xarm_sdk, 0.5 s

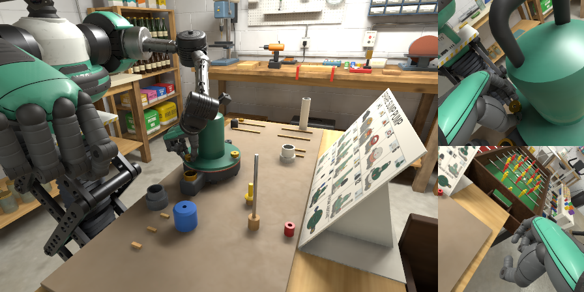R 535 -360 1124, 0 1 -100, 100 7 0, 14, tips 18 26 107, 17 68 108, 7 43 74, -10 41 66, -22 39 60. L 390 71 912, -3 17 -99, 95 -30 -8, 19, tips 15 -26 125, 24 -61 126, 6 -59 126, -10 -40 65, -21 -39 59. Base. Camera 753 -484 1254, -38 82 -43, 91 41 -3
right.set_servo_cartesian([535.4, -359.6, 1124.1, -179.9, -0.4, 94.1])
right.set_gripper_position(124)
right.move_thumb(17.6, 26.4, 106.6)
right.move_index(17.5, 67.7, 107.9)
right.move_middle(6.5, 43.3, 74.5)
right.move_ring(-10.0, 40.6, 66.0)
right.move_little(-21.7, 38.7, 59.7)
left.set_servo_cartesian([390.0, 71.0, 911.5, -175.4, -8.6, 71.8])
left.set_gripper_position(168)
left.move_thumb(15.4, -25.9, 125.0)
left.move_index(24.1, -61.1, 125.6)
left.move_middle(6.2, -58.6, 125.7)
left.move_ring(-9.5, -40.2, 65.4)
left.move_little(-21.5, -38.8, 59.4)
base.move(0.0, 0.0, 0.0)

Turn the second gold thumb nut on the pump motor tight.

right.set_servo_cartesian([535.5, -359.7, 1124.1, -179.9, -0.4, 94.1])
right.set_gripper_position(127)
right.move_thumb(17.6, 26.5, 106.6)
right.move_index(17.6, 67.5, 107.9)
right.move_middle(6.5, 43.3, 73.7)
right.move_ring(-10.0, 40.4, 65.5)
right.move_little(-21.5, 38.6, 59.7)
left.set_servo_cartesian([391.1, 72.2, 911.9, -175.0, -9.1, 17.4])
left.set_gripper_position(5)
left.move_thumb(15.6, -53.2, 116.0)
left.move_index(21.4, -45.4, 120.5)
left.move_middle(6.1, -51.3, 120.8)
left.move_ring(-9.5, -40.2, 60.3)
left.move_little(-20.5, -40.2, 55.4)
base.move(0.0, 0.1, 0.0)
